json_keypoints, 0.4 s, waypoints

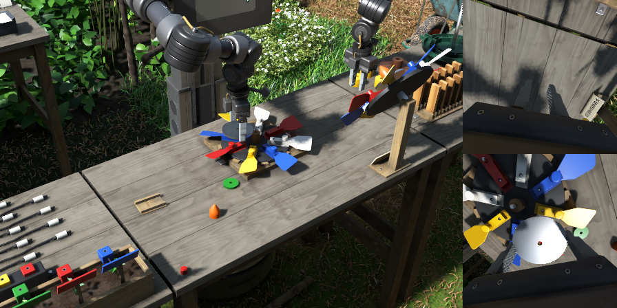R 358 -80 119, 0 0 -100, 97 -23 0, 94. L 350 400 145, 0 0 -100, 99 15 0, 32. Base. Camera 1664 -814 1119, -71 38 -59, 48 88 0
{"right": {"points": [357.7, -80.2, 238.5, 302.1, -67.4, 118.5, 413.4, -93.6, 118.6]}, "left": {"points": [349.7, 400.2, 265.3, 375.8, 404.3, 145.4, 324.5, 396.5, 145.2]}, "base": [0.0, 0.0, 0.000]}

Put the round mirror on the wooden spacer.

{"right": {"points": [340.6, -7.7, 231.9, 290.1, 4.3, 111.7, 391.8, -19.6, 112.0]}, "left": {"points": [349.6, 400.6, 265.3, 375.7, 404.6, 145.4, 324.4, 396.7, 145.2]}}
